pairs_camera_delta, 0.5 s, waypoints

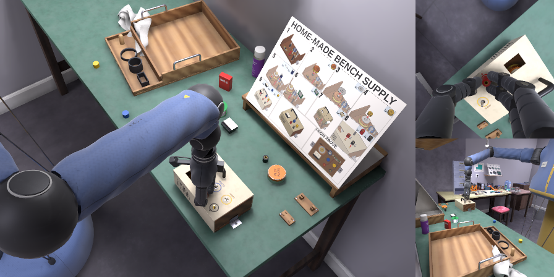R -10 147 1207, -1 60 80, 14 -79 59, 8, tips 0 -17 177, 15 15 178, -15 14 179. Base. Camera 1159, 0 -59 -80

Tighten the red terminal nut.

position x=+0 y=+0 z=+0 rotation rx=+0.1 ry=+11.2 rz=+14.6 grip=-8 thumb thumb_x=+0 thumb_y=+23 thumb_z=-11 index index_x=+0 index_y=-19 index_z=-8 middle middle_x=+0 middle_y=-19 middle_z=-8 | base forward=+0 left=+0 turn_left=+0.0
